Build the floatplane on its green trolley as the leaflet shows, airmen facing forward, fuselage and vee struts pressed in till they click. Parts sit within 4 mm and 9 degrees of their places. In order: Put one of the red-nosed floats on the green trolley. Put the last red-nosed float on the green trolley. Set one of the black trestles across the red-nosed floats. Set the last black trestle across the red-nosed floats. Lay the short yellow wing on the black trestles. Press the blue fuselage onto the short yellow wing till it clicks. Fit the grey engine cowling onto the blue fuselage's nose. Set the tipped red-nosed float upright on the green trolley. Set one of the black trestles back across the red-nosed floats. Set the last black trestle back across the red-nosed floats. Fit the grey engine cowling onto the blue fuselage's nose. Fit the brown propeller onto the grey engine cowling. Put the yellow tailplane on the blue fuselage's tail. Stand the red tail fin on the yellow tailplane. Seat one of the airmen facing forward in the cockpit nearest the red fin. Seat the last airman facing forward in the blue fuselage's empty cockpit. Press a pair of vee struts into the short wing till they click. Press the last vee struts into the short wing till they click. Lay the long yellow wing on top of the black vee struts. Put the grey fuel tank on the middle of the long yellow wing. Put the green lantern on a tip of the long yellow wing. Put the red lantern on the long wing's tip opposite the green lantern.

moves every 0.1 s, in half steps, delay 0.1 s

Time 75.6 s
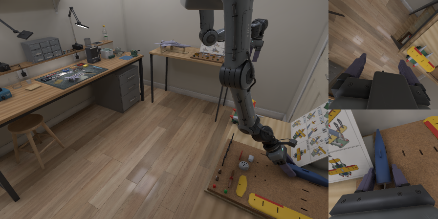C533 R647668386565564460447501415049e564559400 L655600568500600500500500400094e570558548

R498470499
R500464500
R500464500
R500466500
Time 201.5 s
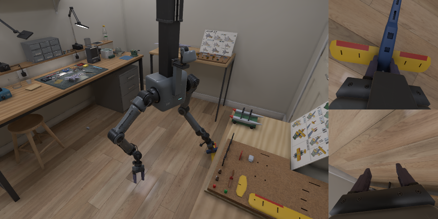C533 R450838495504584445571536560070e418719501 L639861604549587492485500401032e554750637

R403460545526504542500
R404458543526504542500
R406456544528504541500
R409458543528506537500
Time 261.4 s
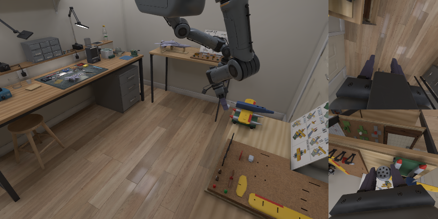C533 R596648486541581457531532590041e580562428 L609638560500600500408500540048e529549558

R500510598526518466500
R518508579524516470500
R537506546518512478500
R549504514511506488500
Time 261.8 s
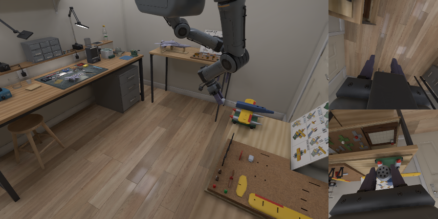C533 R599650507556575466549504587041e578561452 L609638560500600500408500540048e529549558

R546502494507502495500
R530500489
R513500493
R504500497
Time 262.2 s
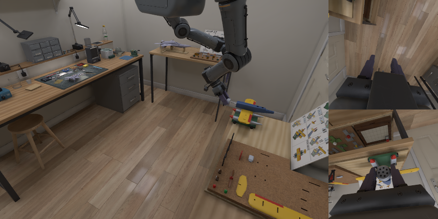C533 R606651505558575467550500587041e580561450 L609638560500600500408500540048e529549558

hold
hold
hold
R504500497
R506500496e510498494
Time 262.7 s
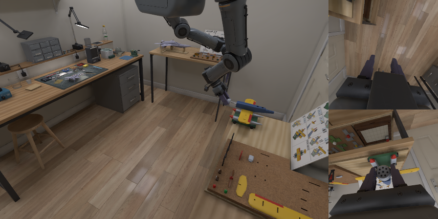C533 R606651505558575467550500587040e581561449 L609638560500600500408500540048e529549558

R507498495
R509498496501500498500
R506500496
R506500496
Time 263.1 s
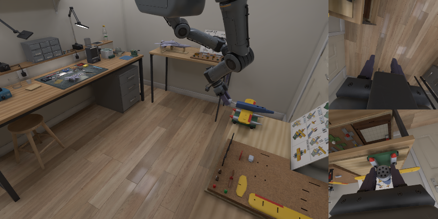C533 R608650504558575468549499587040e583560448 L609638560500600500408500540048e529549558

hold
hold
hold
R507500495
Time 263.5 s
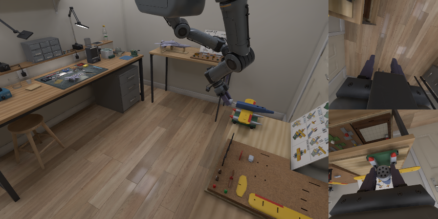C533 R609650504558575468549499587040e583560448 L609638560500600500408500540048e529549558

R519500489
R523500485
R522500487
R518500491
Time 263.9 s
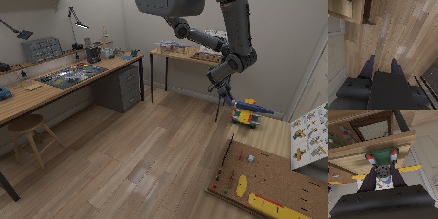C533 R612650501558575468550499587040e584560446 L609638560500600500408500540048e529549558

R515500492
hold
hold
hold
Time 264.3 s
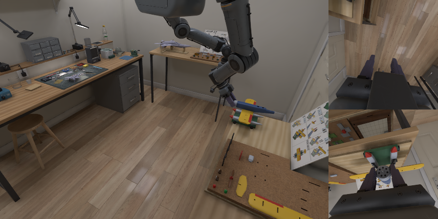C533 R615650500558575468549499587040e585560444 L609638560500600500408500540048e529549558

hold
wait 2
R500500500500500500516
hold
hold
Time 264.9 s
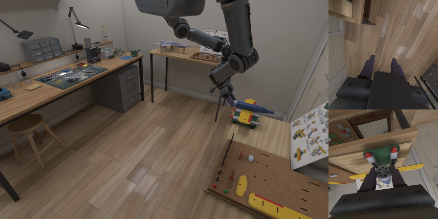C533 R615650500558575468549499587040e585560444 L609638560500600500408500540048e529549558

hold
hold
hold
hold
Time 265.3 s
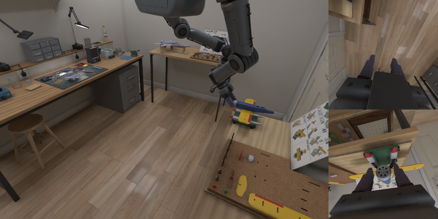C533 R615650500558575468549499587056e585560444 L609638560500600500408500540048e529549558

hold
hold
hold
R499498502
R490486506
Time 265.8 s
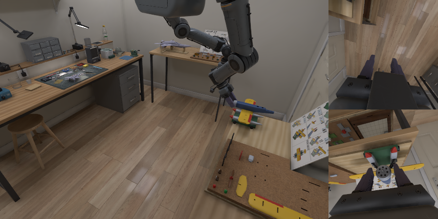C533 R615650500558575468549499587056e585560444 L609638560500600500408500540048e529549558

R477472511
R466460510499498502500
R461456503498494504500
R463466470498486508500
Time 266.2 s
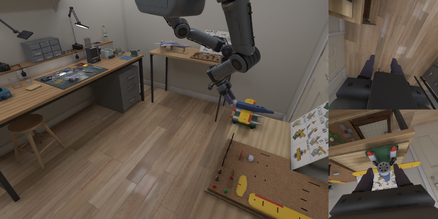C533 R610645502558575468549499587056e587559443 L609638560500600500408500540048e529549558

R467484436498478513472
R472498410496470516500
R474506400496466516500
R478508397496466516500
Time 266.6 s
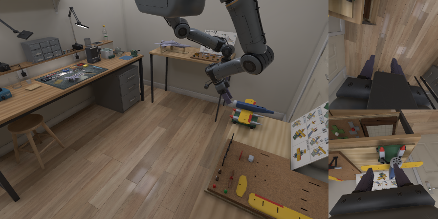C533 R602640490556580476534504594056e594555428 L609638560500600500408500540048e529549558

R478508397497466514500
R478508397498464513500
R478508397498464513500
R477508399498464513500
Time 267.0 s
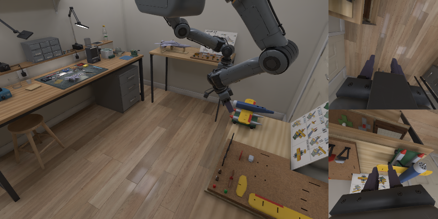C533 R597642467551585489506509599028e600545406 L609638560500600500408500540048e529549558

R475508398501464512500e538438461
R476508396502464510500e523446460
R476506396501464507500e490458439
R473506394501464507500e469462424
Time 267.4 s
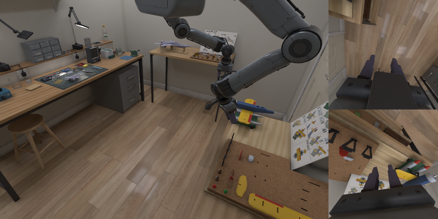C533 R592643441544590505474507596028e606530392 L609638560500600500408500540048e529549558

R475508395502462505500e464458421
R477506399503462504500e470458435
R477506399503462504500e476460450
R477508399505462503500e478468460
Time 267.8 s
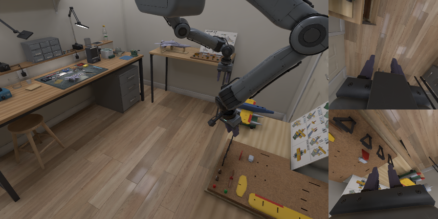C533 R586645418537591518447505585028e599521377 L609638560500600500408500540048e529549558

R475510398505462503500
R474516400506464501500
R477524403504464500500e471512486
R476540410505466498500e463536497
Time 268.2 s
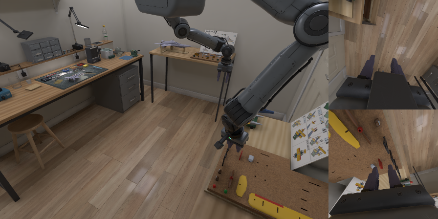C533 R581647398530591529428502569028e596518373 L609638560500600500408500540048e529549558

R481554419505472498500
R485558450504482500500
R494554472501490498500
R499540488
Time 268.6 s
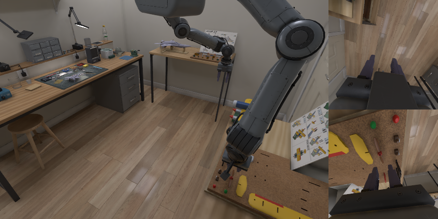C533 R577658381523589539414499552028e586529374 L609638560500600500408500540048e529549558

R500522496
R502510496
R503502499500500500500
R502500501
